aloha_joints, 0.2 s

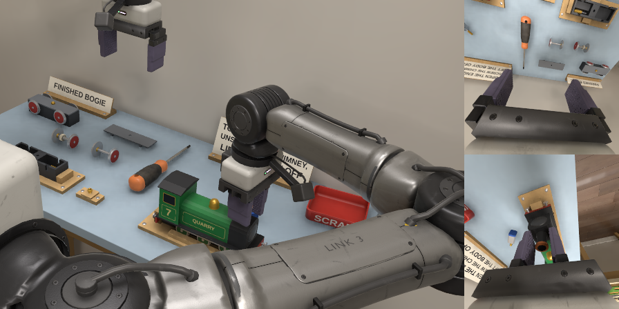R joints 93 43 -96 113 91 -86 -12, 475 -173 952, 0 0 -100, -99 14 0, 27. L joints 103 28 -90 79 100 -98 53, 598 143 1088, 0 0 -100, 0 100 0, 94. Torso joints 437. Base. Camera -183 -438 1499, 77 35 -53, 47 -88 10
[1.793, 0.482, -1.572, 1.387, 1.748, -1.706, 0.919, 1.00, 1.627, 0.751, -1.670, 1.977, 1.586, -1.501, -0.207, 0.29, 0.437, 0.000, 0.000, 0.000]

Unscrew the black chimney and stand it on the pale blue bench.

[1.794, 0.482, -1.572, 1.386, 1.748, -1.706, 0.918, 1.00, 1.626, 0.751, -1.669, 1.977, 1.586, -1.499, 0.280, 0.29, 0.436, 0.000, 0.000, 0.000]
